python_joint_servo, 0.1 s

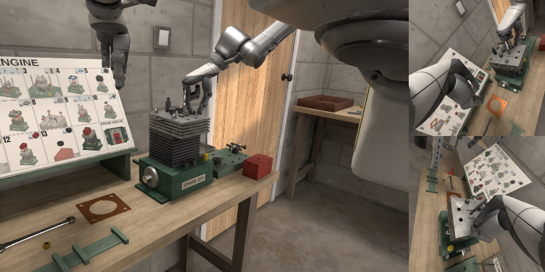R joints 106 57 -115 121 61 -25 54, 609 -70 255, 0 -1 -100, 63 78 -1, 1, tips 17 39 134, 17 64 136, 7 48 68, -11 46 61. L joints 88 79 -79 129 77 -52 43, 595 192 352, 0 0 -100, -82 58 0, 11, tips 15 -31 134, 17 -70 136, 6 -47 80, -11 -43 71. Torso joints 692. Base. Camera 43 512 422, 64 -71 -29, -73 -68 6
right.servo_j([1.844, 1.000, -2.013, 2.106, 1.058, -0.435, 0.943])
right.gripper.move(0.001)
right.move_thumb(0.017, 0.039, 0.134)
right.move_index(0.017, 0.064, 0.136)
right.move_middle(0.007, 0.048, 0.068)
right.move_ring(-0.011, 0.046, 0.061)
left.servo_j([1.539, 1.371, -1.387, 2.251, 1.344, -0.906, 0.747])
left.gripper.move(0.011)
left.move_thumb(0.015, -0.031, 0.134)
left.move_index(0.017, -0.070, 0.136)
left.move_middle(0.006, -0.047, 0.080)
left.move_ring(-0.011, -0.043, 0.071)
torso.move(0.692)
base.move(0.000, 0.000, 0.000)

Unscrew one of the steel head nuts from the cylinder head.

right.servo_j([1.869, 0.996, -2.047, 2.091, 1.141, -0.359, 0.823])
right.gripper.move(0.000)
right.move_index(0.018, 0.063, 0.136)
right.move_middle(0.007, 0.049, 0.068)
left.servo_j([1.540, 1.370, -1.387, 2.251, 1.345, -0.908, 0.747])
left.move_thumb(0.016, -0.031, 0.135)
left.move_index(0.017, -0.069, 0.136)
